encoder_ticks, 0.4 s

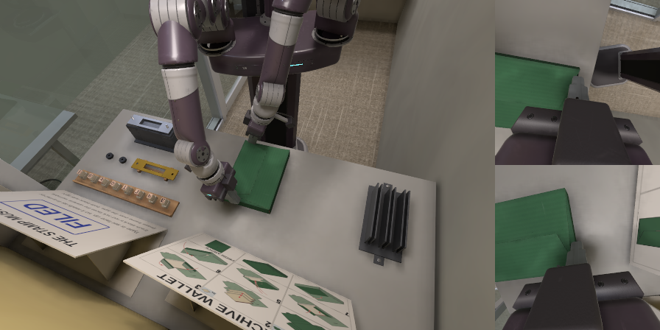R joints 0 59 0 88 33 32 -100, 548 -128 46, 9 29 -95, 95 -31 0, 0. L joints -35 15 63 76 40 27 -110, 332 -78 47, -9 -29 -95, -95 32 -1, 0. Torso joints 770. Base. Camera 873 -5 722, -54 -11 -83, -3 99 -11
2053,2724,2044,3045,2421,2417,905,0,1653,2217,2763,2912,2509,2350,793,0,770,0,0,2048

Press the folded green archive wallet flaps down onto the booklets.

2053,2728,2044,3042,2421,2418,906,0,1651,2213,2776,2913,2520,2342,783,0,769,0,0,2048
